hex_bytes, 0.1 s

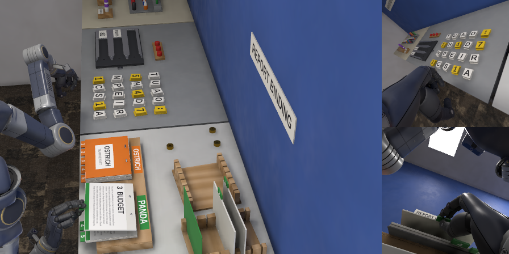R -331 1197 1273, 86 -24 45, -20 -97 -12, 0, tips 15 40 123, 25 53 126, 6 54 125, -10 43 56, -22 41 51. L -453 1138 1809, 0 100 -1, -45 0 -89, 17, tips 17 -24 106, 17 -70 107, 6 -44 74, -10 -40 66, -22 -40 59. Base. Camera 2135, 0 58 81, 100 0 0

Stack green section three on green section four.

7FF7D77F2800800800FE6800800800800800800800800800800800800800800800800800800800800800D21800800800800800800800800800800800800800800800800800800
